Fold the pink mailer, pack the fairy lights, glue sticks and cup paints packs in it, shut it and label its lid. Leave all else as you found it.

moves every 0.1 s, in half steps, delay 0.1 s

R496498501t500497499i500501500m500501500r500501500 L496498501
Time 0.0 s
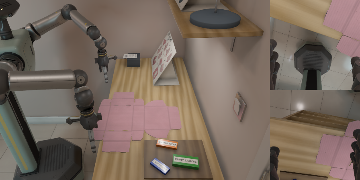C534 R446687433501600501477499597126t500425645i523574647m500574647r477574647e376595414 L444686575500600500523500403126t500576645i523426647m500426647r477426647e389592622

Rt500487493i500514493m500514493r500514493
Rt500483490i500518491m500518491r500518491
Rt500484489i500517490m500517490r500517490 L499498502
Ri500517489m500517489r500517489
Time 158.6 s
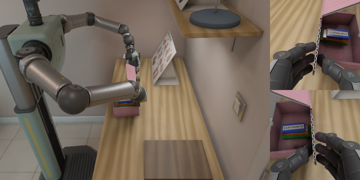C534 R499680502503563578600495499000t500490646i523509646m500507647r477507648e445604395 L494680576519563424402505480000t500511645i523494647m500493647r477491646e410615657

R482502505502536500500t500505498i500500499m500497499r500496498 L483500493498464500500t500495499i500503499m500504499r500501500
R482502503502536500500t500511496i500498498m500493498r500492497 L483500493498464500500t500488495i500505498m500507497r500503498
R480502504502536498500t500516493i500496497m500490496r500488495 L483500489498464498500t500483492i500508497m500509496r500507496
R477502508502536496500t500516493i500495498r500487495e487510491 L479502486496464496500t500484493i500507497m500510496r500510496
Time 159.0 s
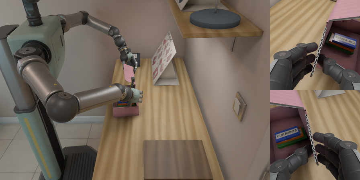C534 R496680503525562575596495472000t500490645i523506646m500507646r477509647e438607390 L491680575539562431411505454000t500511645i523496646m500494647r477490647e399613661

R477502510504536494500m500490496r500486494 L477502484496464494500r500511495
R475504514504536494500i500495498 L477502480496466494500t500486494
R475504518504536494500r500487495 L478502474496466494500t500487494m500511495
R474504524505534492500i500493497 L480504470497466492500i500508497r500510496
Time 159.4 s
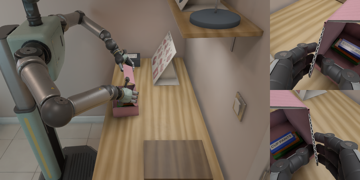C534 R492681504547559566584493446000t500492644i523506646m500507647r477507647e435611388 L487680573558559444427507432000t500509644i523496646m500493647r477490646e392613662

R478504528507534490500i500491496r500490496 L482504467497468492500
R479506533507532490500i500489495r500493497 L483506461495468492500i500511495r500507498
R483506535507528490500i500486494r500495498e533568547 L489506459495470492500i500514494r500504499
R487504537507524490500i500486494r500497499e530584558 L495506460497476490500t500486493i500512495m500510496r500504499
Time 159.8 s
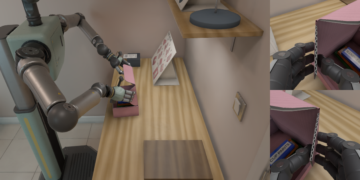C534 R488681507566554552566492425000t500491645i523512647m500507647r477503645e437620392 L484681569575553460449508414000t500509644i523491648m500493647r477494645e392618662

R491506539505520488500i500486495r500498500e521604570 L499508458497482488500
R495512538505514484500i500486496m500489496r500495498e508616577 L501514462499488484500
R497516534504508480500e496608576 L504518468501492482500
R500524530502504474500e479594563 L506526472502496476500
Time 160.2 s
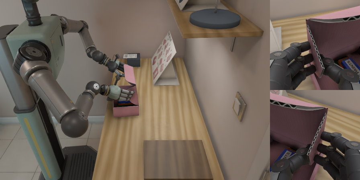C534 R487682511580545540548492413001t500492645i523519649m500511648r477503646e440646408 L484682565587543475468509406000t500508644i523484649m500490648r477496644e397637654

R502530524500498468500e465574539 L508532477504502468500
R504532522501494464500e460558523 L510536479507506464500
R506532521499492462500e461548517 L509536481507508464500
R507530519499490462500e463540517 L511534483509508465500
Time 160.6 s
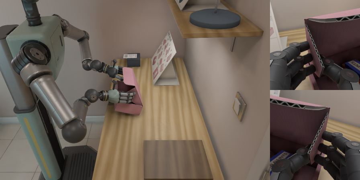C534 R489687512589527536541484410001t500492645i523520649m500512648r477503646e433658413 L486686564594525479474516405001t500508644i523483649m500490648r477496645e397648648

R509532517501492462500e466536520 L513536485509506465500
R513536515501492462500e468536526 L517542487507506464500
R515540515499492464500e470536532 L519544489507506466500
R511532513496492476500e480526523 L513536487508506479500
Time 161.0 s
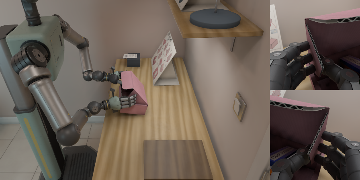C534 R491692512593499536535475410001t500492645i523519649m500512648r477503646e424667418 L489691565598498479480525405000t500508644i523484649m500490648r477496645e397658640

Re495510510
R497504514496494498500
hold
hold
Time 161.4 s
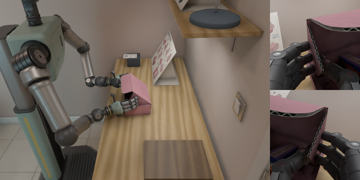C534 R493696512592488537533471410001t500492645i523518648m500511648r477503646e421670421 L490694566597488479483528406000t500508644i523484648m500490648r477496645e397662636

hold
R497502514t500509495i500489497m500492497r500496498 L501508484
R497502512t500502500i500498500m500499500r500499500e494500498
R499502510t500499500i500501500m500501500r500501500e488502495
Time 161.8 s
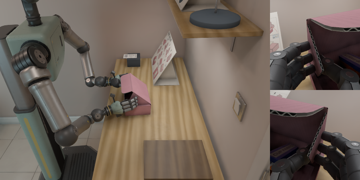C534 R493696512592488537533471410001t500492645i523519648m500511648r477503646e421670421 L490694566597488479483528406000t500508644i523484648m500490648r477496645e397662636

Re490500493
R498498506t500499499i500498499m500499499r500501499
R500496502i500497500m500499499r500501500
Rt500496500i500500499m500502499r500504500
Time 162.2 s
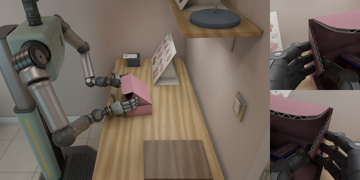C534 R493697512592490538534471411007t500490645i523524649m500515649r477504646e419671420 L490695565597488478482528406000t500508644i523486648m500491648r477496645e397662636

R498496500t500490500i500501498m500504498r500511501
R490496495t500488500i500503497m500507497r500514500
R477496486t500487500i500506497m500510497r500516500 Li500516495
R452496474t500488500i500509497m500512497r500514500e468496470
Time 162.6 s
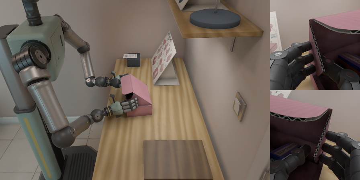C534 R491696510591490539535470411024t500480645i523528647m500522646r477517646e417670418 L490695565597488478482528406000t500509645i523487648m500492648r477496645e398662636

R435492461496496500500t500488500i500510499m500512499r500514500e454486450
R447472454477484506500t500488500i500509501m500509501r500512501e479438408
R473452456457470513500i500505501
R495442465448464518500i500501501m500502501r500505500
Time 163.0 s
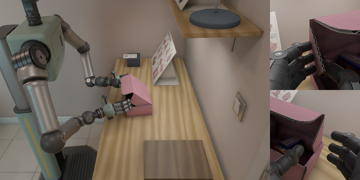C534 R481692503588498547543462418046t500469645i523537646m500533646r477530647e412664407 L490695564597488478482528406000t500509645i523487648m500492648r477497645e398662636

R507440481446462518500i500499500 L498506494504502500500
R514444495451464516500i500497500
R516450503457468517500i500497500
R518454505459472515500i500497500
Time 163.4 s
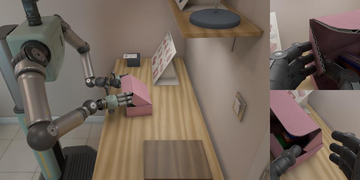C534 R483681501571530564567445451050t500465645i523537646m500534646r477533647e416635386 L490695564597488478482529406000t500509645i523487648m500492648r477497645e398662635

R520456506461472513500i500497500
R522456506461472515500
R517460519463476515500
R508466551467478514500e610468560 Lt500484492i500514496m500510496r500501500
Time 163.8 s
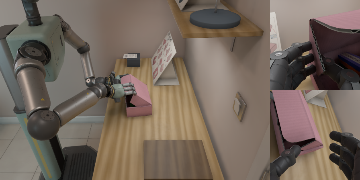C534 R486672503553555565580442483051t500465645i523534647m500534646r477534647e423619383 L490695564597488478482529406000t500509645i523487648m500492648r477497645e398662635

R500474580473482510500
R493484598481490507500
R484496603488494503500
R480502601492496501500
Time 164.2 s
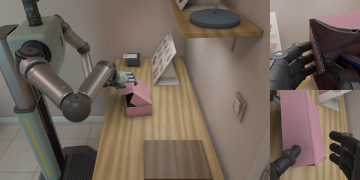C534 R485668521542568560584446501051t500465645i523534647m500534646r477534647e447615399 L490695564597488478482528406000t500510645i523487649m500492648r477497645e398662635

R485512589492498503500e574498608
R493528562490500503500e551496588
R499538536488500503500
R501542516488502503500
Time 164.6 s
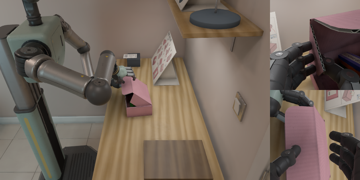C534 R483673538540573556586449506051t500465645i523534647m500534646r477534647e463615421 L490695564597488478482528406000t500510645i523487649m500492648r477497645e398662635

R500534504492502501500
R500518498496500500500 L498504494
Rt500499500
hold
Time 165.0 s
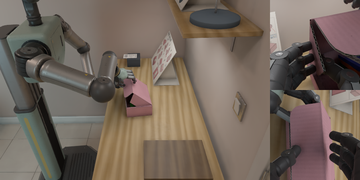C534 R483678539539576551586450509050t500465645i523534647m500534646r477534647e466617428 L490695564597488478482528406000t500510645i523487649m500492648r477497645e398662635

hold
Lt500490496i500508498m500505498r500500499
Rt500499500 Lt500499500i500501500m500501500r500500499
Lt500501500i500499500m500499500r500499500
hold
L500502496t500501500i500499500m500499500r500498501
Lt500501499
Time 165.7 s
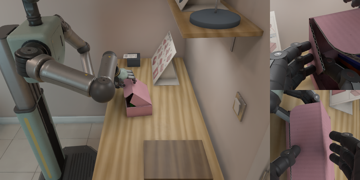C534 R483678539539576551586450509051t500465645i523534647m500534646r477534647e466617427 L490695564597489477481529406004t500511646i523485649m500490648r477496645e398662636

Lt500505499i500497499m500496499r500495500
Lt500508499i500495498m500490498r500490501
Lt500510500i500492497m500487498r500486501
Lt500512500i500492498m500488499r500485501
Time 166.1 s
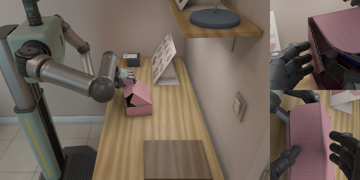C534 R483678539539576551586450509051t500464645i523534647m500534646r477534647e466617427 L490696564597489477481530406013t500516645i523482648m500485647r477490645e398662636

Lt500512500i500491499m500489500r500486501
Lt500513500i500491500m500490501r500486501
Lt500513500i500490500m500489500r500487500
Lt500513500i500489500m500489500r500487500
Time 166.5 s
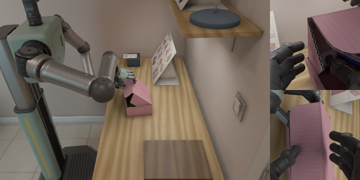C534 R483678539539576551586450509051t500464645i523534647m500534646r477534647e466617427 L491696564597489477481530407043t500531645i523470646m500470647r477471647e398662636

Rt500500501 Lt500513500i500488500m500488500r500487500
Lt500511500i500490500m500490500r500489500
Lt500509500r500493500
Rt500501500 Lt500507500
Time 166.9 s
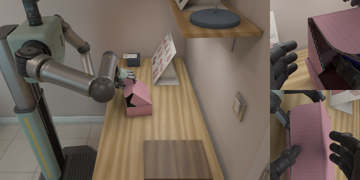C534 R483678539539576551586450509051t500465645i523534647m500534646r477534647e466617427 L491696564597489477481530407065t500542645i523459646m500459647r477459647e398662636

hold
Lt500504499
hold
R498498500 L498498500
Lt500501500
L500498500t500499500
hold
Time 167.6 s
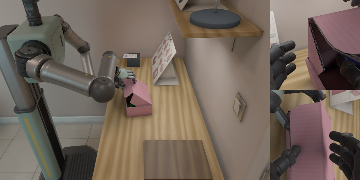C534 R483678539539576551586450509051t500465645i523534647m500534646r477534647e466617428 L491695564597489477481530407073t500548645i523457646m500457647r477457646e398662636

L500498502t500498500
Rt500500499 L492498505
L475496508t500498500
L453496516502502502500
L432494527504504502500t500498500e453476535
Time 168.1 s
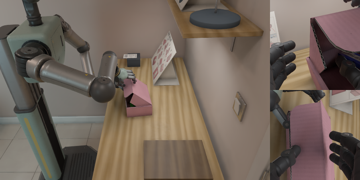C534 R483678539539576551586450509051t500465645i523534647m500534646r477534647e466617428 L489695565597489477481530407072t500547645i523457646m500457647r477457646e396661637

L433490539513510509500
L456486553528522524500
L485482559539532535500
L506484557543536537500
